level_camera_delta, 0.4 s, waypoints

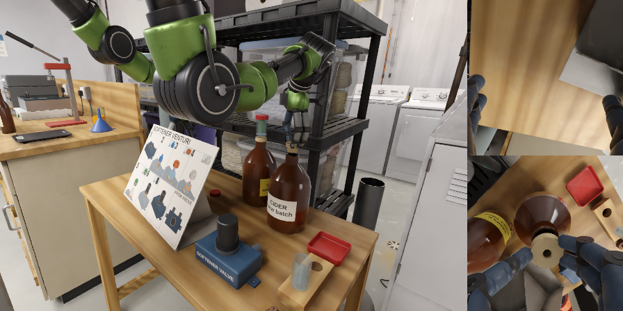R 172 178 664, 0 100 -6, 21 -6 -98, 27, tips 0 -22 144, 12 22 146, -12 22 146. L -222 270 977, 0 100 0, -54 0 -84, 126, tips 0 75 145, 12 -74 147, -12 -74 147. Base. Camera 453, 0 32 95, 100 -1 0

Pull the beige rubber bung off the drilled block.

R501506500499500500486t500517493i500485495m500484495 L500500500500500500500
